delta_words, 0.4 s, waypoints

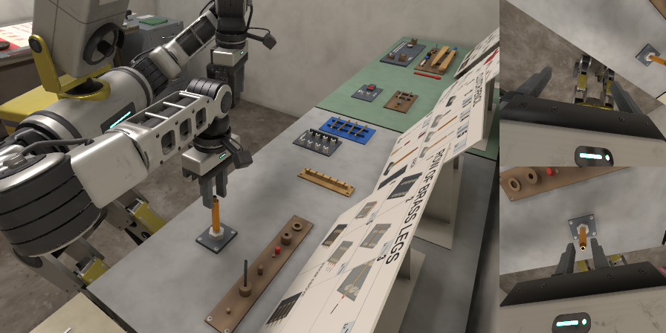R -59 441 503, 1 100 0, -57 0 -82, 30. L -36 343 759, 0 100 0, -28 0 -96, 110. Base. Camera 562, 1 59 81, 100 -2 0

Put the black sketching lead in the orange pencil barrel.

R right 1 up 10 near 4 tipaway 0 L right 0 B500500500
